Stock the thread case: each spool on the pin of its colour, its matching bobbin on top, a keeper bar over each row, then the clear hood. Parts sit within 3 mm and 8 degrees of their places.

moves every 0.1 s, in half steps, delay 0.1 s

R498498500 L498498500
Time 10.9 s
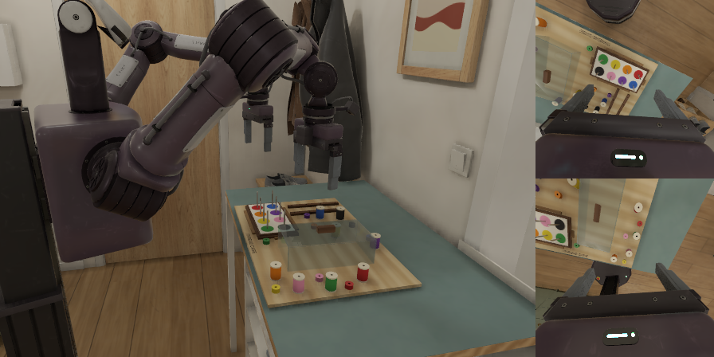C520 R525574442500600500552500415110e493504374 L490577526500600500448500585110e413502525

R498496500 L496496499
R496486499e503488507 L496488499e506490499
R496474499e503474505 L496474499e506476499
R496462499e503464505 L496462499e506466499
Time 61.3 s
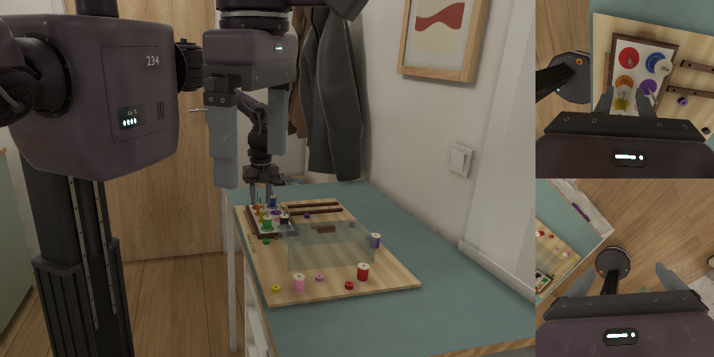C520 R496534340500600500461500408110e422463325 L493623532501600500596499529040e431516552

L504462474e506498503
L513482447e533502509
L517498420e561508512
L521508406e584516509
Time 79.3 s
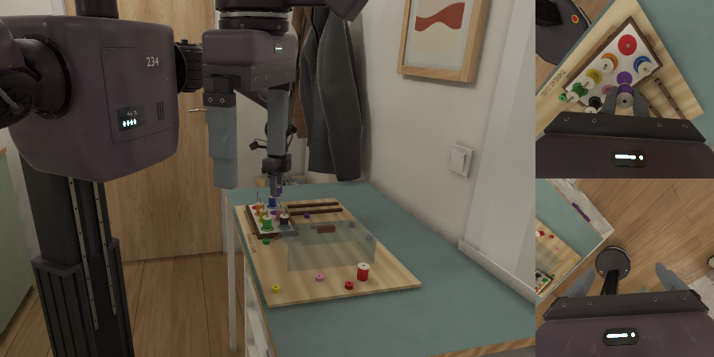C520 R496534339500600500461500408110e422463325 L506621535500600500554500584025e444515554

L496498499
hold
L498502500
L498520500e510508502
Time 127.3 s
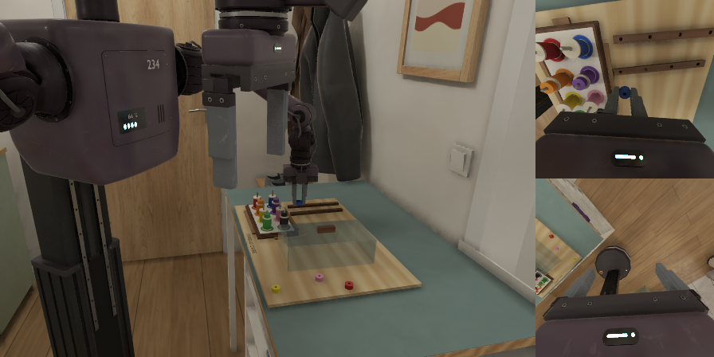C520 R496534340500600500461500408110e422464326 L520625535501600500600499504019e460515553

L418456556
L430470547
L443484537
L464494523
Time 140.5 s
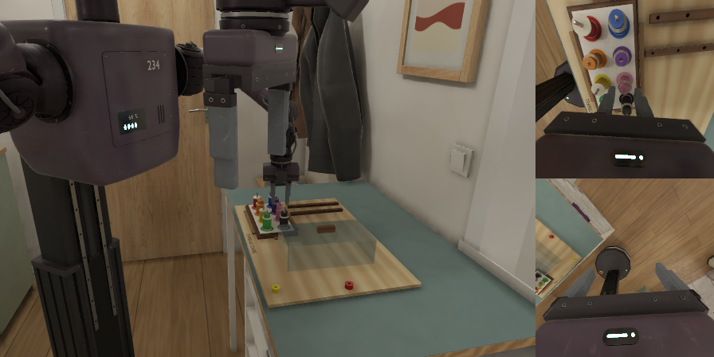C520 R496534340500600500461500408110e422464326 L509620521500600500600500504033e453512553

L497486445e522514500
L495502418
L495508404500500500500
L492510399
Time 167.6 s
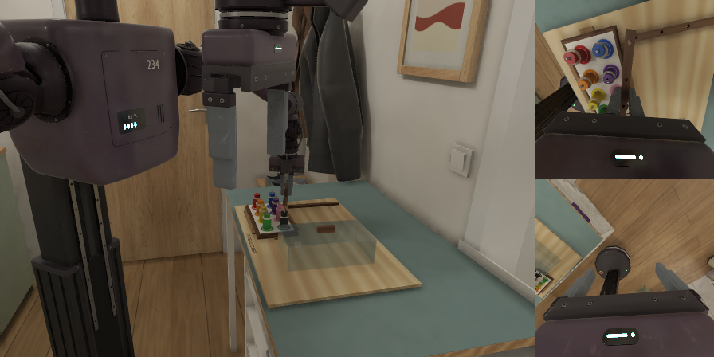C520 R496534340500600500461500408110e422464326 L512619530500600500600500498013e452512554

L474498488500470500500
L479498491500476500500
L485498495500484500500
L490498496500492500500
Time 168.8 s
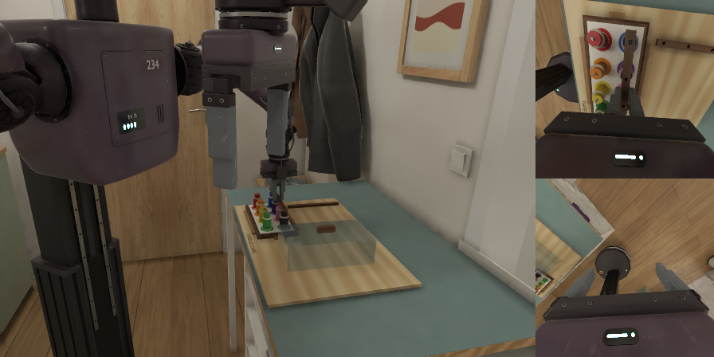C520 R496534339500600500461500408110e422464326 L507623528500600500597500522013e451513554

hold
hold
L498498498500500500514
hold
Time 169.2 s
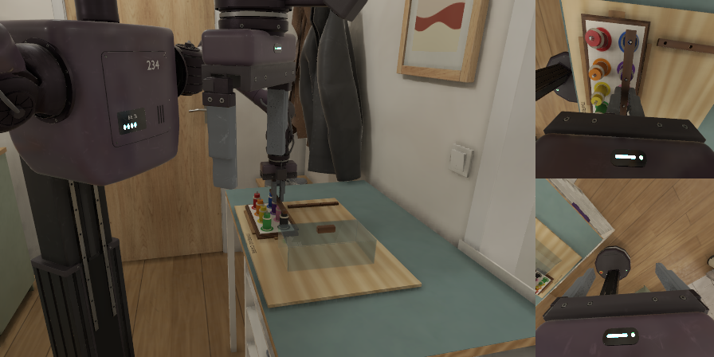C520 R496534339500600500461500408110e422464326 L507623528500600500597500522013e451513554

hold
hold
hold
L496498499
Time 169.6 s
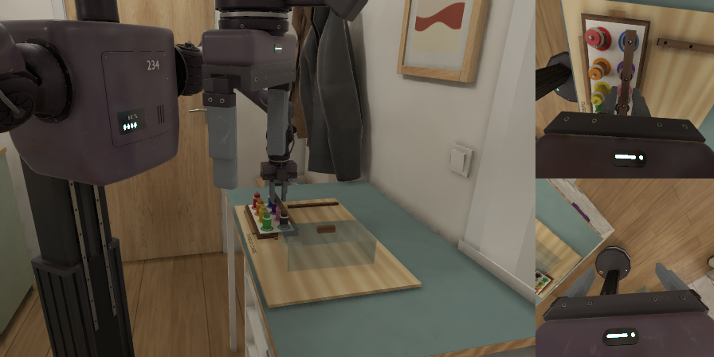C520 R496534339500600500461500408110e422464326 L507623528500600500597500523027e451513554

L496494499
L498476500502502500500
L500460502502504500500
L505466505500510500500
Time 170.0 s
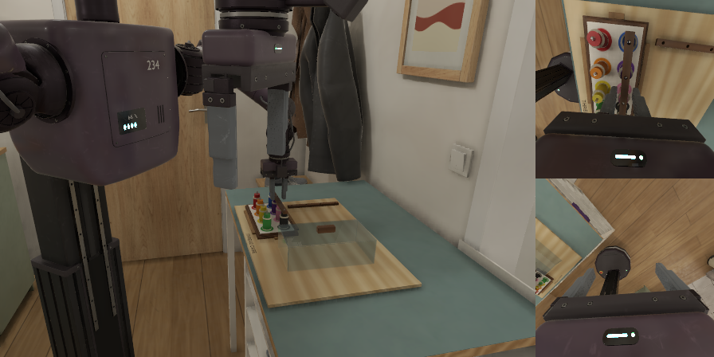C520 R496534340500600500461500408110e422464326 L507619528500600501598500521027e449512554

L511480510500520500500
L518490517500528500500
L523498520500534500500
L525506522500536500500
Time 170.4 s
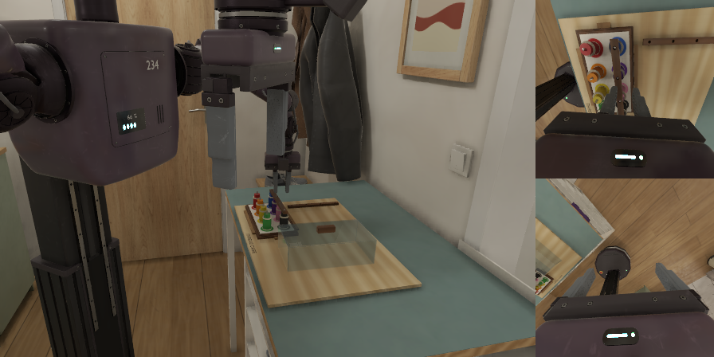C520 R496534339500600500461500408110e422464326 L512616532500600500600500501027e451511554

L525514522500536498500
L523524522500536498500e529510499
L523532522500536500500e535514498
L523540522500536500500
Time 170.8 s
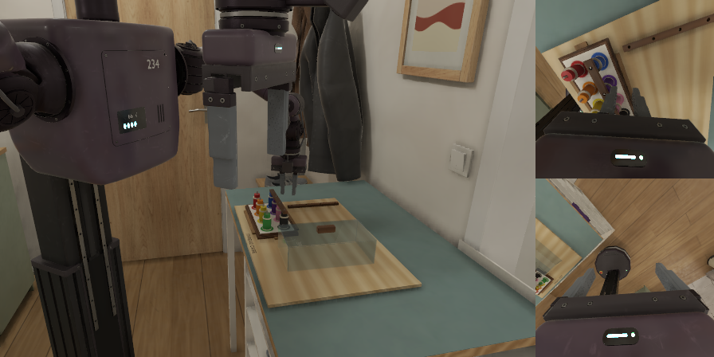C520 R496534339500600500461500408110e422463326 L518622537500600500596500473027e457513553

L523548522500536500500
L525544522500536498500
L523540522500536498500
L523530522500534498500
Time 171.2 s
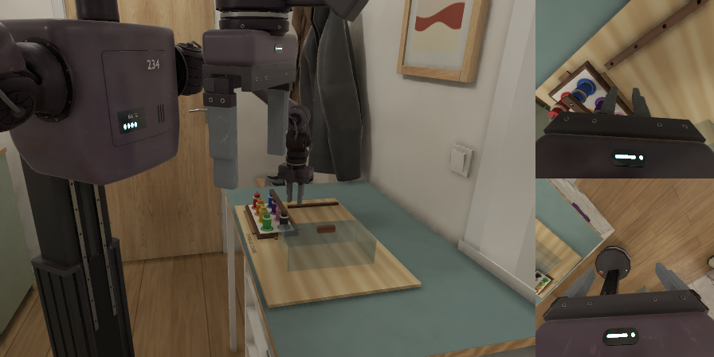C520 R496534340500600500461500408110e422464326 L523632542500600500585500447027e466515551

L523520522502536500500
L523510522502536500500
L523502522500536498500
L523498522500536498500
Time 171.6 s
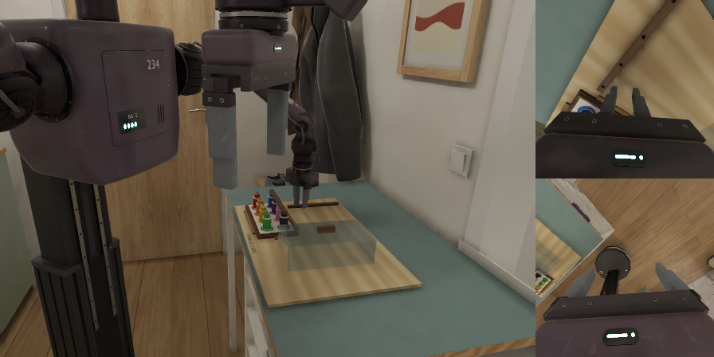C520 R496534339500600500461500408110e422464326 L529636547500600500567500426027e472517550

L523498522500536500500
L523498522500536500500
L523496522500536500500
L523490522500534500500
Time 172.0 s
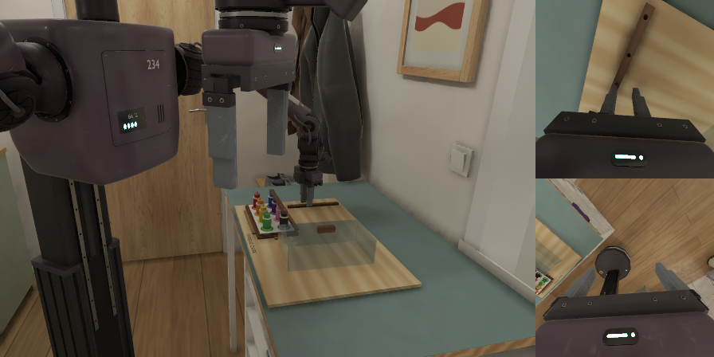C520 R496534339500600500461500408110e422464326 L535636552500600500544500410027e476519548

L523486520500534500500
L519484517500530498500
L514484514500524498500
L509486509502516500500
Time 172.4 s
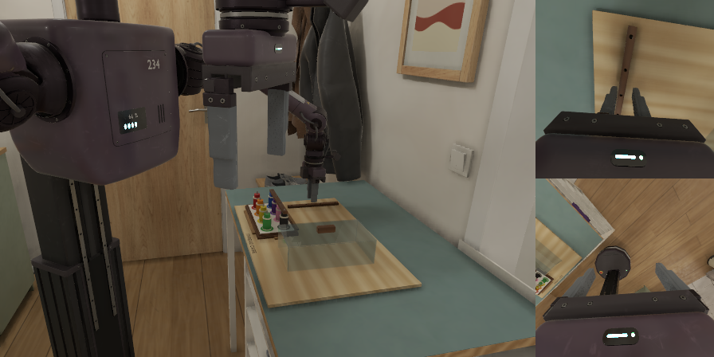C520 R496534339500600500461500408110e421464326 L539633557500600500522500403027e478519547

L504492503502508500500
L500496500
hold
hold
L498508500
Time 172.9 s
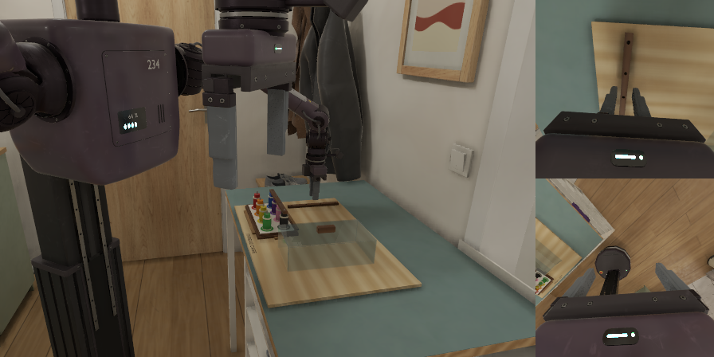C520 R496534339500600500461500408110e421464326 L540632557500600501519500402027e479520547

L498520500
L496528499
L498528498
L498520500
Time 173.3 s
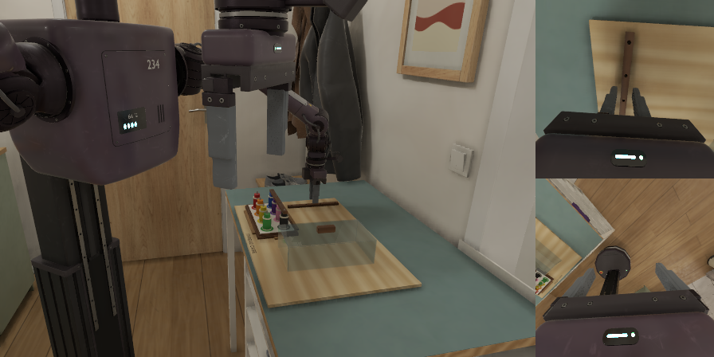C520 R496534339500600500461500408110e421464326 L540636557500600501519500402027e481521546

L496512499
L496504499
hold
hold
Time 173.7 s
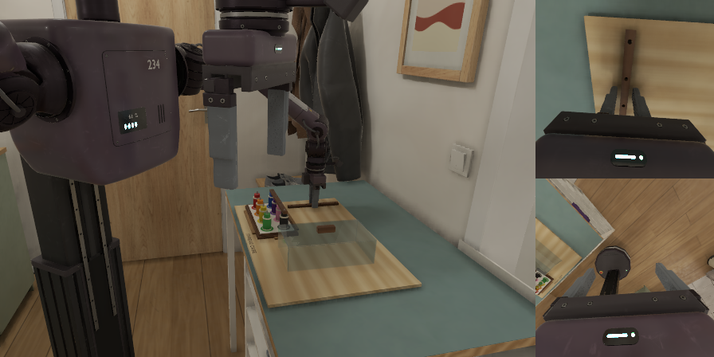C520 R496534339500600500461500408110e421464326 L540640557500600501519500402027e483522545

L498498500498500500473
hold
L498498498500500500500
L498498498
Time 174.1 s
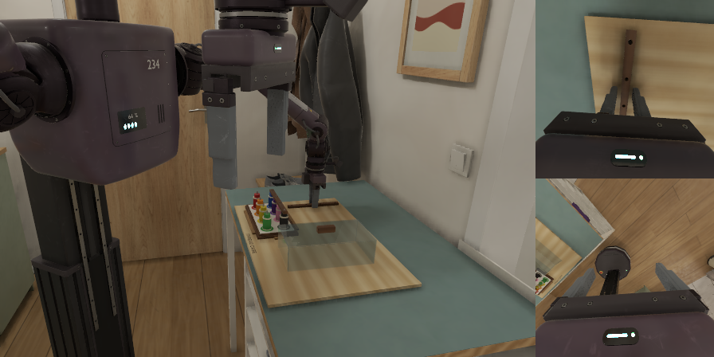C520 R496534339500600500461500408110e421464326 L540640557500600500519500402025e483522545

hold
hold
hold
hold
L496470497
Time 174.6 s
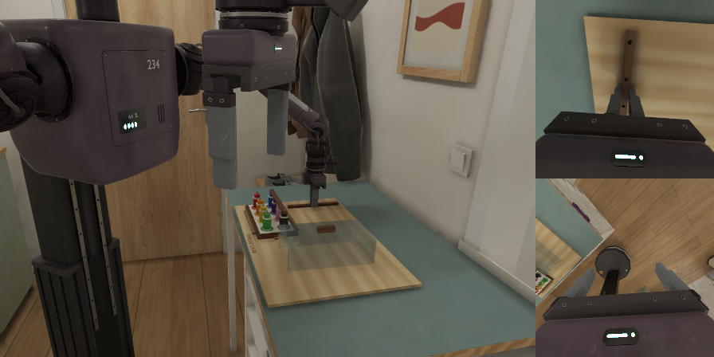C520 R496534339500600500461500408110e421464326 L540640557500600500519500402013e483522545

L494444497500498500500
L485440494500488500500
L476446484500480500500
L469450479500472500500
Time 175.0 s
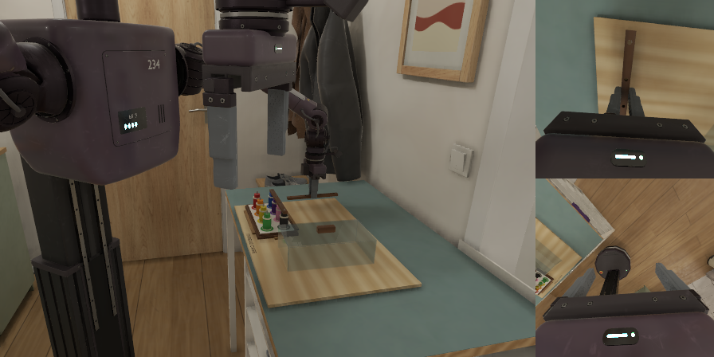C520 R496534339500600500461500408110e421464326 L538628556500600500527500404013e475517549

L463454476500466500500e457490517
L462460474500464500500
L462466474500464500500
L462478474500464502500
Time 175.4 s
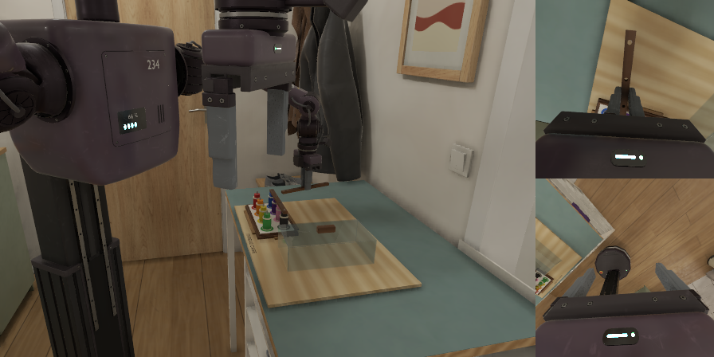C520 R496534339500600500461500408110e422464326 L530619550501600501552500414013e464515552

L462490474500464502500
L462498474500464500500
L462500474498464500500
L462500474498464500500e473504504
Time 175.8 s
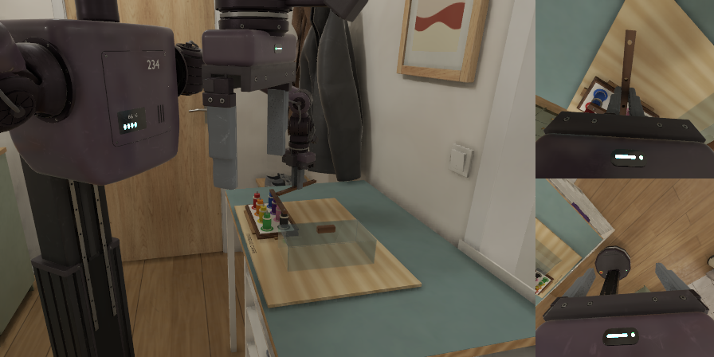C520 R496534339500600500461500408110e422464326 L523618545500600500571500430013e459513553

L460498473500464500500
L460498473500464500500
L462498474500466500500
L462498474500464500500
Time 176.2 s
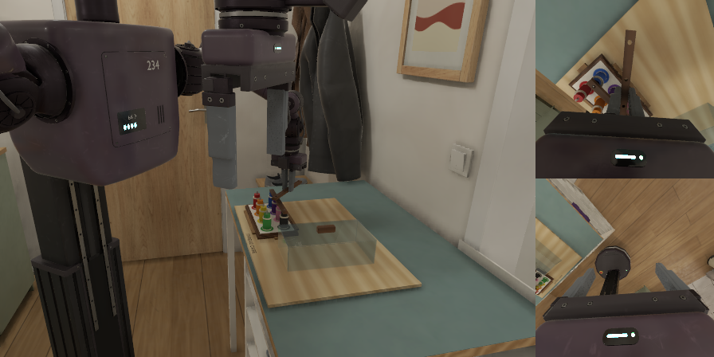C520 R496534340500600500461500408110e422464326 L515619540500600500588500452013e452513554

L462498474500464500500
L462498474500464500500
L462498474500464500500e476504500
L462498474500464500500e474506500
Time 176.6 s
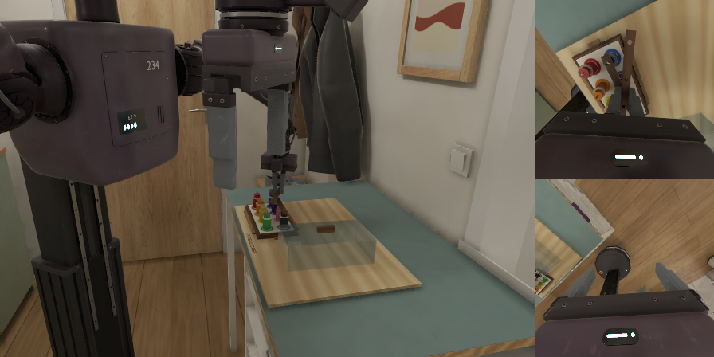C520 R496534339500600500461500408110e422464326 L506618533500600500598500482013e445513554

L460500473500464500500e472502499
L460500473500466500500
L464498474500466500500
L467498478500470500500
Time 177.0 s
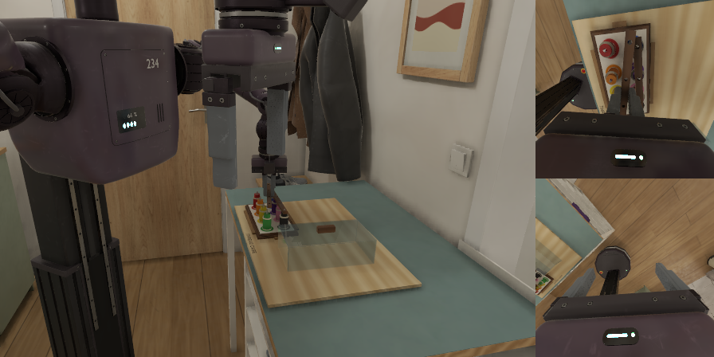C520 R496534339500600500461500408110e422463326 L498619527500600500600500509013e439513553

L475498482498476500500
L484498489500484500500
L491498494500492500500
hold
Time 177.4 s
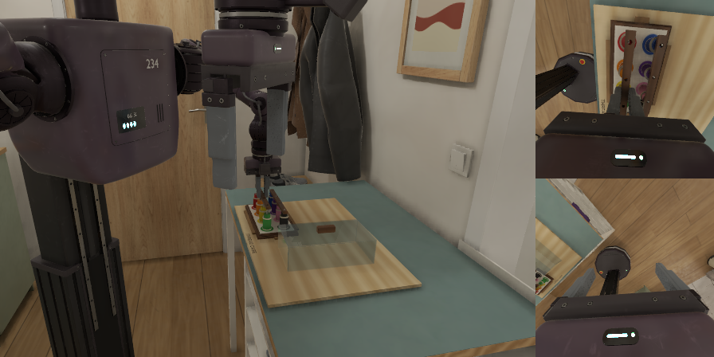C520 R496534339500600500461500408110e422463326 L494618525500600500598500522013e436512553

hold
hold
L496504499
L494510501
L496518501
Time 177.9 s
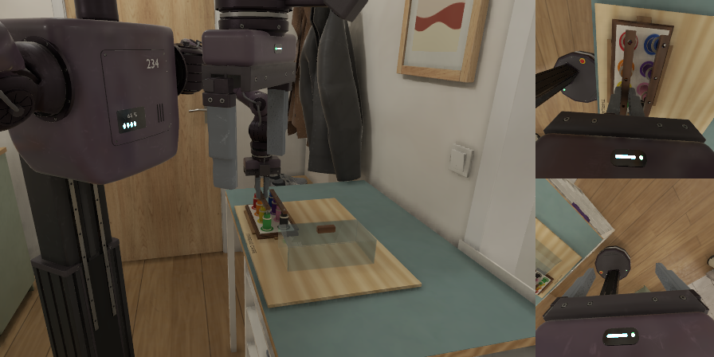C520 R496534339500600500461500408110e422463326 L494620525500600500597500522013e436512553

L498524500e516512503
L498516500
L496504499
hold
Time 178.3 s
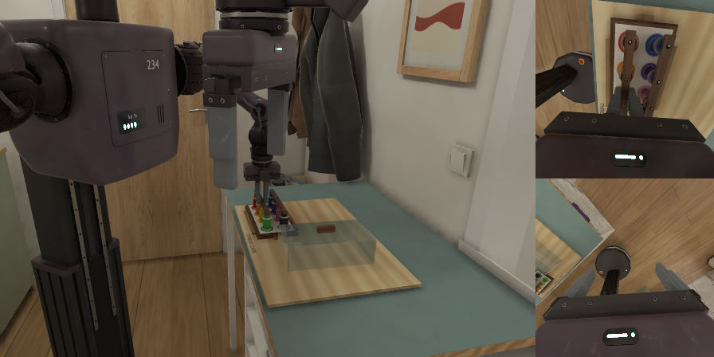C520 R496534340500600500461500408110e422464326 L494623525500600500597500522013e438514553

hold
L496498497500500500512
hold
hold
L496498499
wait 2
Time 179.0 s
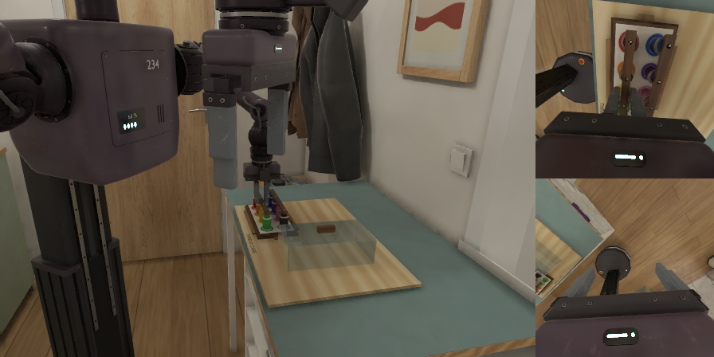C520 R496534340500600500461500408110e422464326 L494623525500600500597500522025e438514553

L498492500
L500482500
L498476498500498500505
L498476498500500500500
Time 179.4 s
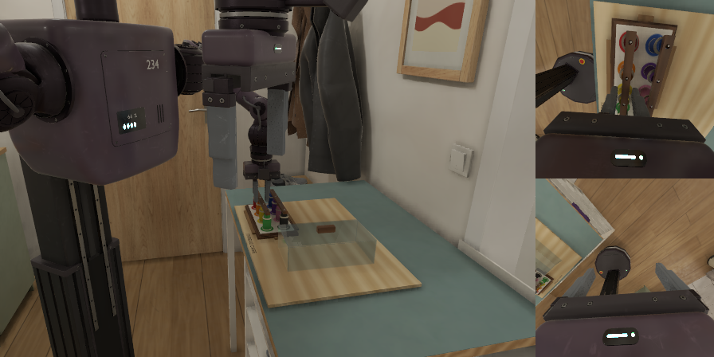C520 R496534340500600500461500408110e422464326 L494621525500600500597500523030e436513553

L503484492500506500500
L511494482500516500500
L523500471500524500500
L530504464500532500500
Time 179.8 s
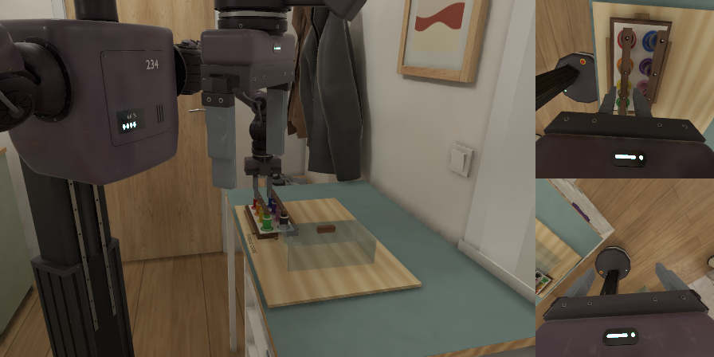C520 R495534339500600500461500408110e422464326 L495618523500600500599500517030e438513553

L533502461500536500500e558514503
L533500459500536500500e559518501
L531498456500536498500
L531498458500538498500
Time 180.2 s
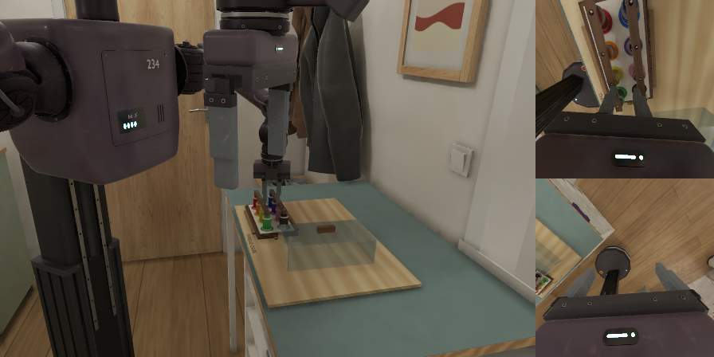C520 R496534339500600500461500408110e422463326 L503619515499600500600500491030e450515554

L531498458500538500500
L533498459500536500500
L535498459500536500500
L533498459500536500500
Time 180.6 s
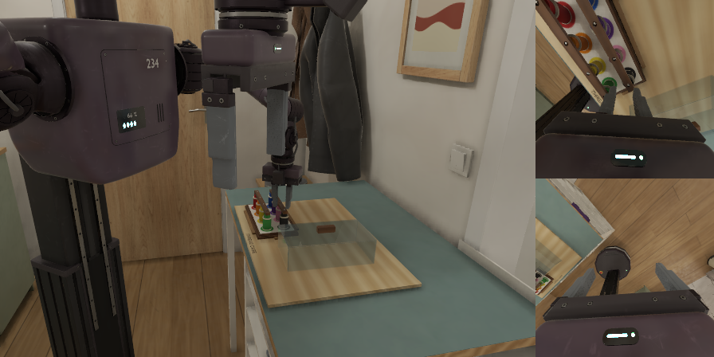C520 R496534339500600500461500408110e422463326 L511619505500600500592500460030e467517551

L533498459500536498500
L531500458500538498500
L531500458500536500500
L533494457500536500500
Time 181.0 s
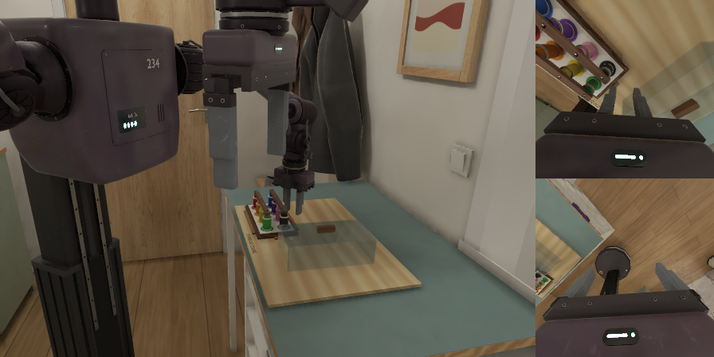C520 R496534339500600500461500408110e422463326 L519619495500600500576500435030e479519547

L535488457500536500500
L533484459500536500500
L531482458500538500500
L533480459500538498500
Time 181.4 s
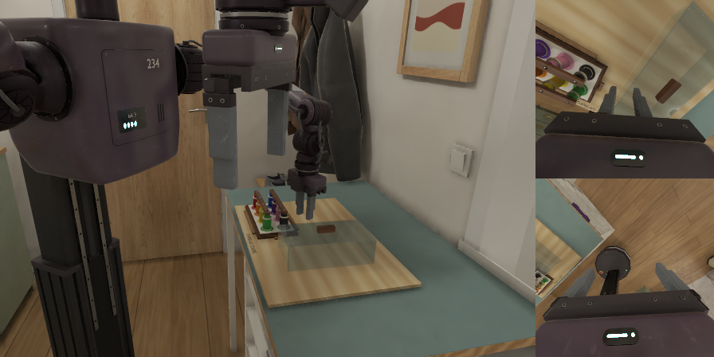C520 R496534339500600500461500408110e422463326 L526618487500600500558500419030e487520542

L531484458500536498500
L531490458500536500500
L530496462500532500500
L525498470500526500500
